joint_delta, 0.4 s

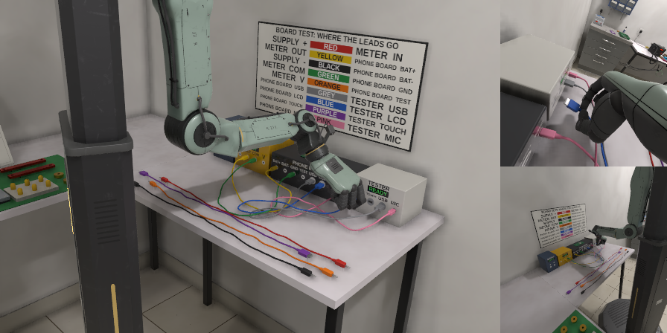R joints -17 -4 92 -38 -76 102, 524 10 39, 26 9 -96, 28 -96 -1, 0, tips 22 44 129, 27 62 131, 8 54 76, -13 52 68. Torso joints 801. Base. Camera -195 -1003 643, 36 85 -38, 93 -38 3

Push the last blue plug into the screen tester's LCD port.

R518593432546382330501t501508496i500493496m500500500r500500500
